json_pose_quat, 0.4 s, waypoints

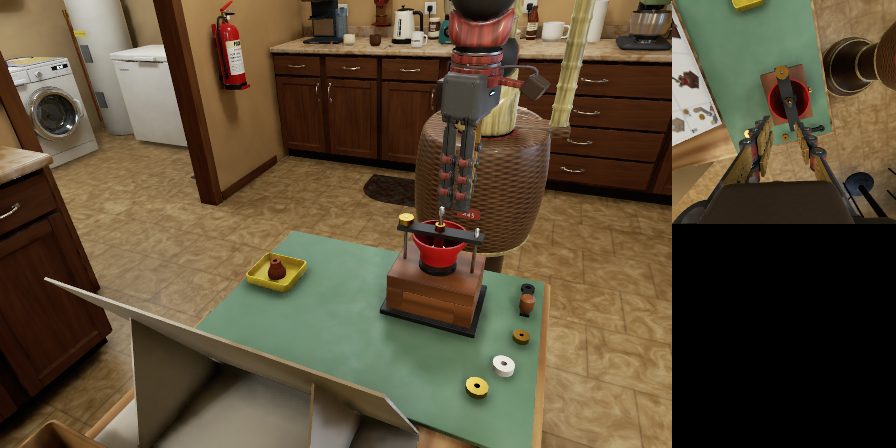R 649 18 1097, 0 -1 -100, -97 25 0, 37. Camera 1267 78 1399, -79 -35 -51, -38 93 -5
{"arm": {"position": [0.649, 0.018, 1.097], "rotation": [0.004, 0.611, -0.792, 0.001], "gripper": 0.037}}

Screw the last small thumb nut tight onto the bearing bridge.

{"arm": {"position": [0.671, 0.103, 1.023], "rotation": [0.000, 0.778, -0.628, 0.000]}}
